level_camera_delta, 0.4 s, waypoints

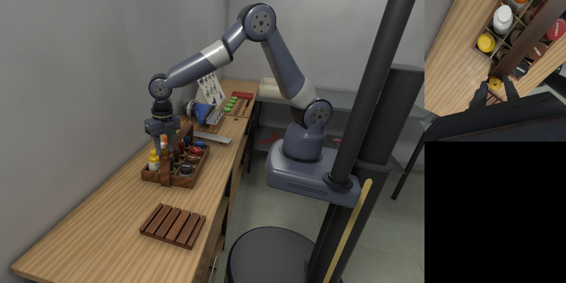R -148 405 724, 1 100 0, 75 -1 66, 35. Base. Camera 564, 2 45 89, 100 -5 0

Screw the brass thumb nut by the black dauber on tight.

R500501499500403500500 B500500500
